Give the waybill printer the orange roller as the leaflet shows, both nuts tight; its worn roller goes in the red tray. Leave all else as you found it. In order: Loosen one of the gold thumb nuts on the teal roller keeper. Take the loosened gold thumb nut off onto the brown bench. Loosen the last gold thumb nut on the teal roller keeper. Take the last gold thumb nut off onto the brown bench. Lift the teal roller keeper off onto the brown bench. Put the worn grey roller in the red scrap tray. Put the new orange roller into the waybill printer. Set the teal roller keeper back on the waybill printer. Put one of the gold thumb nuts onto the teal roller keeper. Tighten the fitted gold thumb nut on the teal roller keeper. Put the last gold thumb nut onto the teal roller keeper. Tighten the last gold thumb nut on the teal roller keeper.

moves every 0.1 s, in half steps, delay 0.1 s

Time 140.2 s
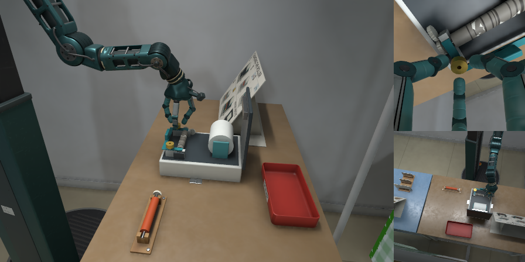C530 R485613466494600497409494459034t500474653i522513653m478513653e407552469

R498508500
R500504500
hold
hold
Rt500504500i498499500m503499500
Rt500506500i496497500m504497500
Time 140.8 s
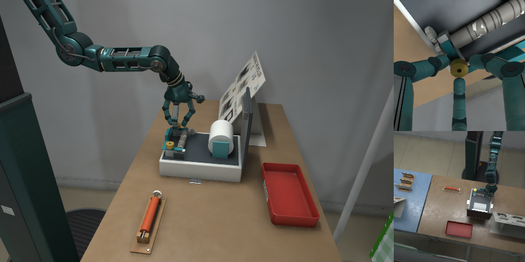C530 R485615466494600498409494459034t500475653i522513653m478513653e407552469

Rt500506500
Rt500506500i495497500m505497500
Ri495497500m505497500
Rt500504498i496497498m504498498
Rt500511495i487493493m512493493
Rt500516491i481489488m518489488
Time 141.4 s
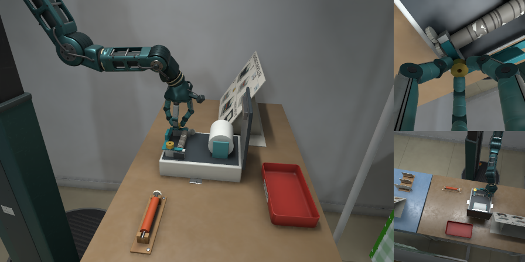C530 R485615466494600497409494459021t500481653i517510653m484509653e407552469

R500500502500496500500
R500498502500474500500m517490490
R498498502500446500500t500514493i483490490
R498498502500416502500
R498498502498394502500
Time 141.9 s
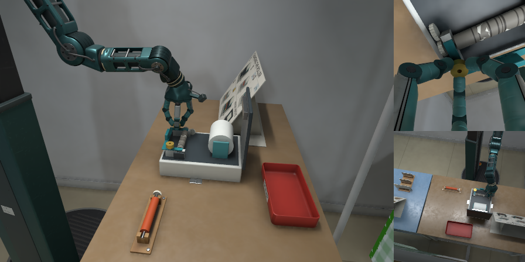C530 R485615466495600496418494443019t500482652i516509652m485509652e408552468

R498498502498382502500t500515492i482489488m517490489
R498498502498380502500t500517491i479488486m520488487
R498498500496380501500t500519489i477486484m522487485
R498498500496380501500t500520489i476486483m524486484
R498498500496380499500i476486484
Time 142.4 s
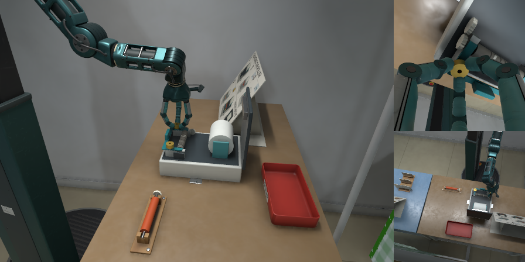C530 R485615466501600491503491401019t500483652i516509652m485509651e421543465

R498496500496380499500
R498496500498380500500
R498496498498380500500
R500496498498380498500
R500496498498380498500
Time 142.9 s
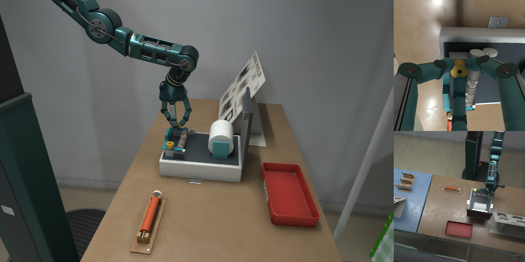C530 R485615466511599496593488465018t500483651i516509651m485509652e433533469

R500496498500382500500
R502498498498380502500
R502498498498380502500
R502496500498380502500
R502498500496380501500
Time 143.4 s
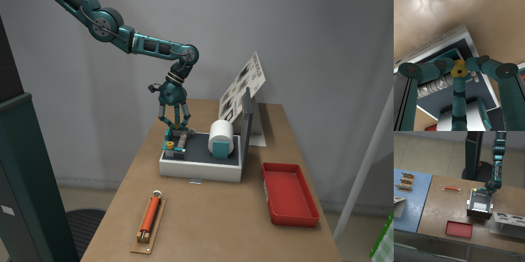C530 R485615466509599507583489555018t500483651i516509651m485509652e431535473

R504498501496380499500
R502498502496380499500
R502498502496380499500
R502498502496380499500
R502498502496380498500
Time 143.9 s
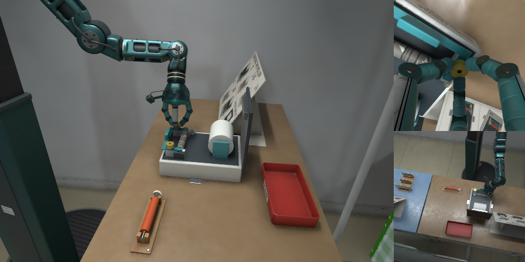C530 R485615466499600508493492599018t500483651i515509651m485509652e419545476

R500498502498380498500
R500498502500384498500
R500498502500402498500
R500496502500426498500
R500496502500458498500
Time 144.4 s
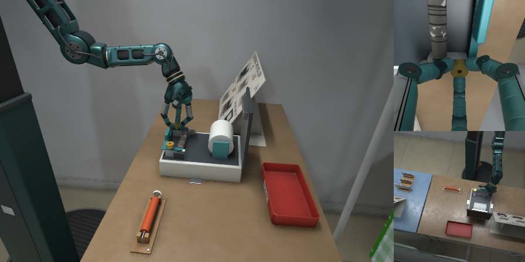C530 R485615466494600503412493548018t500483651i516509651m485509652e407552473

R500498502500484498500t500517492i479487487m521488487
Rt500513494i483490490m517490490
Rt500515493i481489488m519489488
Rt500513494i484491491m516491491
R500498500500504500500t500505498i494497497m506497497
